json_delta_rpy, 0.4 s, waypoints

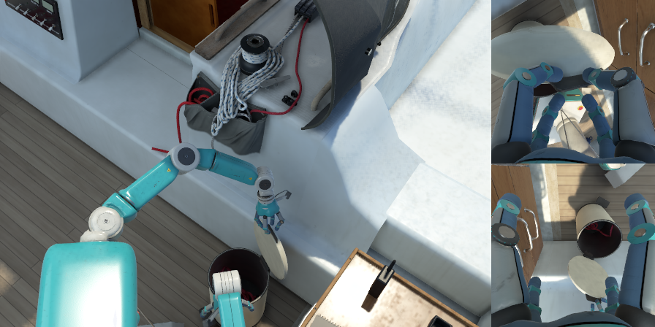R 418 21 772, 0 0 -100, 0 100 0, 126, tips 0 -73 123, 72 0 123, 0 72 123, -72 0 123. L 612 360 621, 10 -40 -91, 90 -36 25, 33, tips 0 23 123, 24 0 122, 0 -23 122, -24 0 122. Camera 376 -470 2248, 9 56 -82, 99 -13 2

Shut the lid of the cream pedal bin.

{"right": {"position": {"x": -0.3, "y": 0.0, "z": 0.2}}, "left": {"position": {"x": 0.2, "y": -2.4, "z": -8.7}, "rotation": {"roll": 0.0, "pitch": -0.1, "yaw": 0.0}, "grip": 0.17, "thumb": {"thumb_x": 0.0, "thumb_y": -7.5, "thumb_z": 0.9}, "index": {"index_x": -7.0, "index_y": 0.0, "index_z": 0.9}, "middle": {"middle_x": 0.0, "middle_y": 5.9, "middle_z": 0.9}, "ring": {"ring_x": 6.7, "ring_y": 0.0, "ring_z": 0.9}}}
